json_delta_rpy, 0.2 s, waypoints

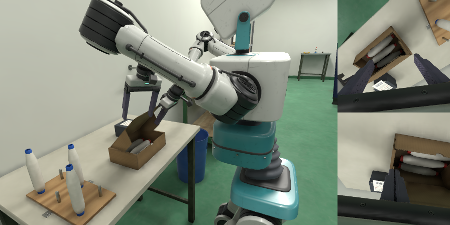R 476 -97 134, 56 0 -83, -1 100 -1, 2. L 443 99 245, 33 -4 -94, 48 86 13, 103. Base. Camera -34 701 515, 46 -83 -33, -88 -47 -4

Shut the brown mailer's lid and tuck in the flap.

{"right": {"position": {"x": 0.7, "y": -0.2, "z": 0.0}, "rotation": {"roll": 0.1, "pitch": 0.1, "yaw": -0.3}, "grip": 0.00}, "left": {"position": {"x": 25.8, "y": -39.3, "z": 30.1}, "rotation": {"roll": 5.0, "pitch": 6.7, "yaw": -15.6}}}
